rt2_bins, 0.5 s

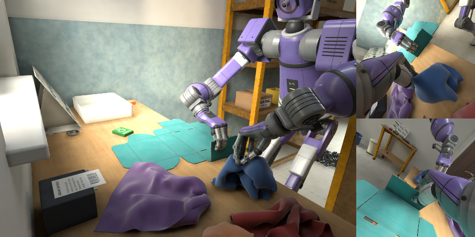R 486 25 791, -3 31 -95, -2 95 31, 0, tips 15 41 123, 20 53 125, 4 53 125, -13 52 121. L 555 197 828, 30 -6 -95, 19 98 0, 0, tips -2 -47 119, 20 -40 121, 10 -53 128, -13 -49 123. Base. Camera 1036 560 1155, -53 -78 -33, -83 55 2

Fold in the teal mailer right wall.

0 128 128 128 128 128 128 255 128 128 128 128 128 128 128 128 128 128 128 128 127 125 102 130 133 128 255 128 128 128 128 128 128 128 128 128 128 128 128 128 128 128
